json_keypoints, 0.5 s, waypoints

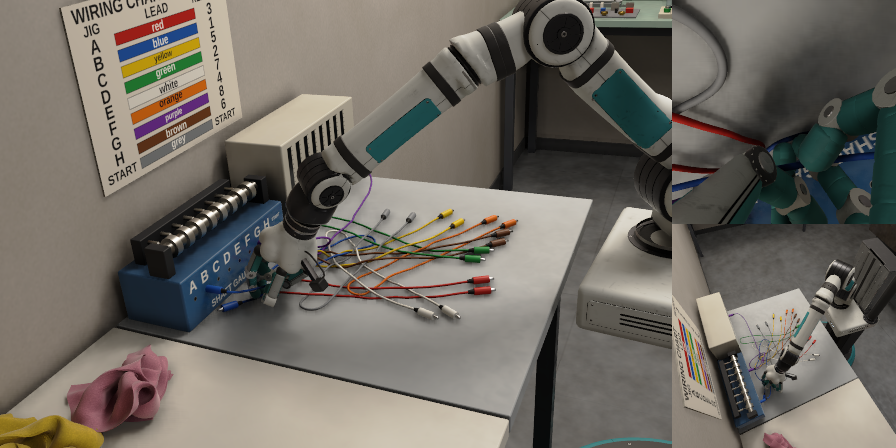R 655 371 12, 50 11 -86, 85 17 51, 19, tips 0 28 100, 26 -8 108, 8 12 149, -6 8 147, -26 -9 108. Camera -70 1227 666, 50 -75 -43, -85 -52 -8
{"arm": {"points": [595.8, 358.5, 115.8, 638.7, 368.2, 2.5, 671.7, 374.7, 22.2], "thumb": [0.0, 27.9, 99.8], "index": [25.6, -7.8, 108.3], "middle": [8.3, 12.0, 149.3], "ring": [-5.6, 8.3, 147.1], "little": [-26.1, -8.7, 108.4]}}

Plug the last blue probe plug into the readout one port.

{"arm": {"points": [587.2, 358.2, 132.4, 633.1, 362.0, 20.3, 661.9, 364.3, 37.1], "thumb": [0.0, 27.9, 99.9], "index": [25.7, -7.9, 108.3], "middle": [4.8, 6.5, 146.4], "ring": [-4.8, 6.7, 146.2], "little": [-26.0, -8.6, 108.8]}}
